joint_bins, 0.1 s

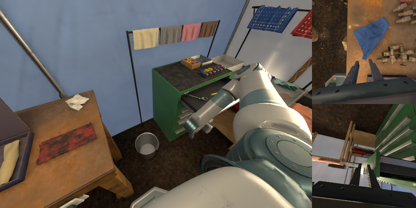R joints 86 64 -145 135 -148 115 -7, 330 -582 53, 11 -87 -48, 99 12 0, 20. L joints 103 84 -97 84 -98 97 -81, 480 737 230, 0 14 -99, 98 18 2, 38. Torso joints 772. Base. Head -30 45. Camera 124 -40 648, 61 -35 -71, -50 -87 0

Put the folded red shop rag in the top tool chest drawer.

130 127 125 128 129 127 129 40 128 128 128 128 128 128 128 76 128 128 128 128 128 128
